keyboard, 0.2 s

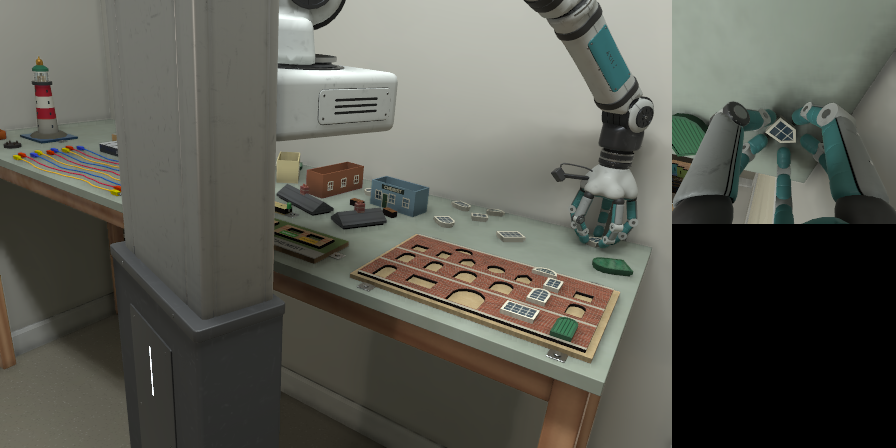R 563 373 1019, -1 100 0, 94 1 35, 43, tips 0 -29 146, 28 -9 146, 17 24 146, -18 24 146, -28 -9 146. Base. Camera 1244, 2 35 94, 100 -6 0

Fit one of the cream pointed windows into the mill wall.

> f2 s1 x8 thumb 0 3 0 index -3 1 0 middle -2 -3 0 ring 2 -2 0 little 4 1 0
